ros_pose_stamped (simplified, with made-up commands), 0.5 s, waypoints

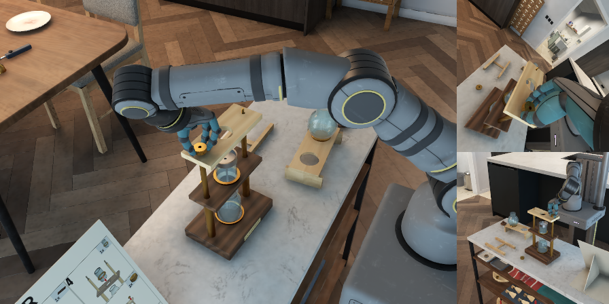R 493 131 304, 1 -1 -100, -29 -96 0, 17, tips 13 23 104, 18 52 105, 4 53 106. Base. Camera 117 589 843, 41 -60 -69, -85 -52 -5
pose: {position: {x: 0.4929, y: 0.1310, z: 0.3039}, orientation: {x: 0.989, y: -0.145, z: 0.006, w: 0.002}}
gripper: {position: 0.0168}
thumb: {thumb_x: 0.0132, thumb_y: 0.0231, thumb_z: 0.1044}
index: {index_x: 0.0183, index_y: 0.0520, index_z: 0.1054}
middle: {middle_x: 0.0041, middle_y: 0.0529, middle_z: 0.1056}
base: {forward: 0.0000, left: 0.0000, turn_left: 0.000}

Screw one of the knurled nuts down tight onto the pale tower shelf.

pose: {position: {x: 0.4946, y: 0.1320, z: 0.3079}, orientation: {x: 0.983, y: 0.185, z: 0.003, w: -0.002}}
gripper: {position: 0.0252}
thumb: {thumb_x: 0.0131, thumb_y: 0.0174, thumb_z: 0.1045}
index: {index_x: 0.0186, index_y: 0.0585, index_z: 0.1055}
middle: {middle_x: 0.0040, middle_y: 0.0589, middle_z: 0.1058}
base: {forward: 0.0001, left: -0.0002, turn_left: 0.000}
